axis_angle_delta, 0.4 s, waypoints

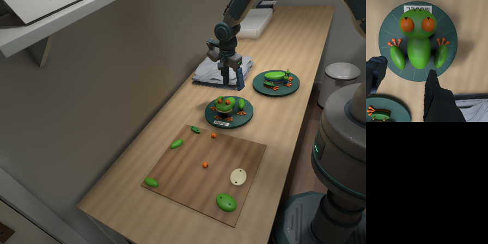R 538 -196 147, 7 -3 -100, 91 -41 8, 64. Base. Camera 302 673 748, 38 -65 -66, -92 -35 -18

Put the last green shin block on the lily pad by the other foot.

position: 9.0 11.5 0.0; rotation: -0.01 -0.16 -0.99 1.8
base: 0.0 0.0 0.0
